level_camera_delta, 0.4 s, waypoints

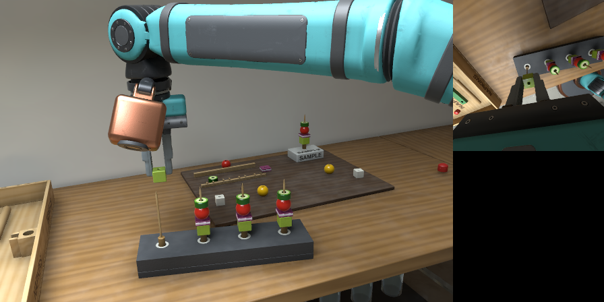R -129 241 641, 1 100 0, 99 -1 12, 22. Base. Camera 419, -2 32 95, 100 5 0

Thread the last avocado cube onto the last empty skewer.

R494499484499500500497 B500500500
